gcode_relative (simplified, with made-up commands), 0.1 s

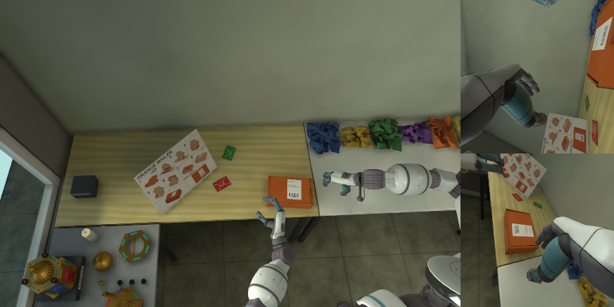R 635 -37 1021, -2 0 -100, 86 51 -1, 70, tips 21 13 153, 30 103 154, 6 103 154. L 675 339 1027, 89 35 -29, -45 68 -57, 60, tips 21 -18 153, 30 -98 155, 6 -98 155. Base. Camera 233 669 2578, 44 -17 -88, -37 -93 -1

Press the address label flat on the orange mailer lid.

M2
